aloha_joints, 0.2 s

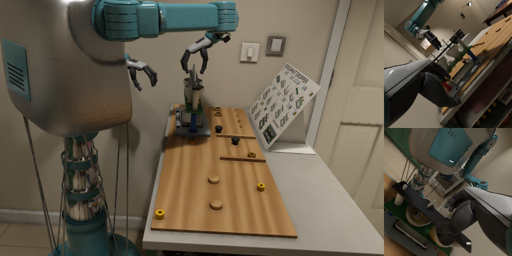R joints 97 22 -101 64 135 -87 -101, 472 -107 244, 1 2 -100, -74 67 1, 44, tips 15 17 124, 21 76 125, 4 76 126. L joints 3 20 -8 122 62 -68 -41, 388 103 141, 20 -37 -91, -44 79 -42, 54, tips 15 -12 125, 21 -81 126, 4 -82 125. Torso joints 419. Base. Camera -442 -932 532, 68 61 -41, 69 -72 7
[0.047, 0.341, -0.136, 2.123, 1.077, -1.194, -0.708, 0.57, 0.015, -0.012, 0.125, 0.021, -0.081, 0.126, 0.004, -0.082, 0.125, 1.687, 0.391, -1.767, 1.113, 2.350, -1.523, -1.761, 0.46, 0.015, 0.017, 0.124, 0.021, 0.076, 0.125, 0.004, 0.076, 0.126, 0.419, 0.000, 0.000, 0.000]

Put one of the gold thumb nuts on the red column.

[0.047, 0.341, -0.136, 2.125, 1.076, -1.195, -0.706, 0.57, 0.016, -0.012, 0.125, 0.021, -0.081, 0.126, 0.004, -0.082, 0.125, 1.709, 0.419, -1.755, 1.152, 2.354, -1.529, -1.731, 0.48, 0.015, 0.016, 0.125, 0.021, 0.077, 0.125, 0.004, 0.077, 0.125, 0.419, 0.000, 0.000, 0.000]
